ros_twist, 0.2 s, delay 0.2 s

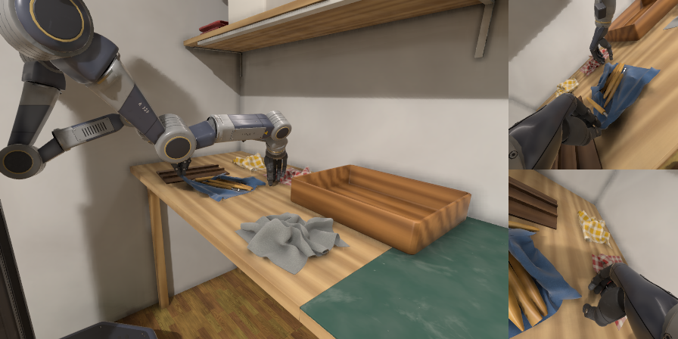R 654 -59 781, 2 3 -100, 64 77 3, 27, tips 15 26 124, 21 68 125, 4 68 125, -12 68 122, -28 70 109. L 400 119 812, 14 -2 -99, -98 17 -14, 0, tips 15 -39 125, 21 -52 126, 4 -50 125, -13 -47 122, -28 -49 109. Base. Camera 74 -766 1070, 56 78 -27, 81 -58 1

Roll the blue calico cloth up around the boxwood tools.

right_twist: {linear: {x: -0.007, y: 0.005, z: 0.064}, angular: {x: 0.00, y: 0.01, z: 0.09}}
right_gripper: {position: 0.031}
right_thumb: {thumb_x: 0.000, thumb_y: -0.017, thumb_z: 0.000}
right_index: {index_x: 0.001, index_y: 0.013, index_z: 0.001}
right_middle: {middle_x: 0.000, middle_y: 0.011, middle_z: 0.000}
right_ring: {ring_x: 0.000, ring_y: 0.018, ring_z: 0.000}
right_little: {little_x: 0.000, little_y: 0.018, little_z: -0.001}
left_twist: {linear: {x: 0.000, y: 0.000, z: 0.000}, angular: {x: 0.00, y: 0.00, z: 0.00}}
left_gripper: {position: 0.000}
left_thumb: {thumb_x: 0.000, thumb_y: 0.000, thumb_z: 0.000}
left_index: {index_x: 0.000, index_y: 0.000, index_z: 0.000}
left_middle: {middle_x: 0.000, middle_y: 0.000, middle_z: 0.000}
left_ring: {ring_x: 0.000, ring_y: 0.000, ring_z: 0.000}
left_little: {little_x: 0.000, little_y: 0.000, little_z: 0.000}
cmd_vel: {linear: {x: 0.000, y: 0.000}, angular: {z: 0.00}}
